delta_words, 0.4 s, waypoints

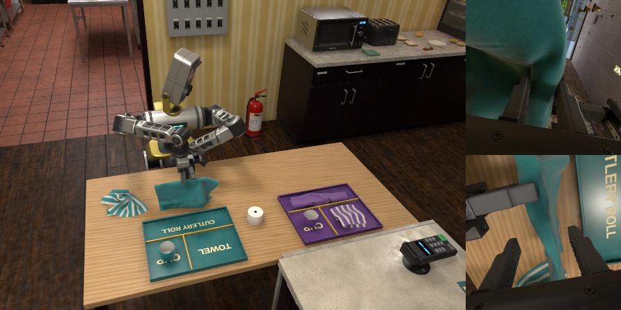R -179 996 1219, -2 100 6, 30 6 -95, 58. L -132 1044 1244, 30 4 -95, 1 -100 -4, 29. Base. Camera 1178, 2 58 81, 100 -4 0

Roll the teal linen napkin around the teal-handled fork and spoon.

R down 14 L right 0 close 4
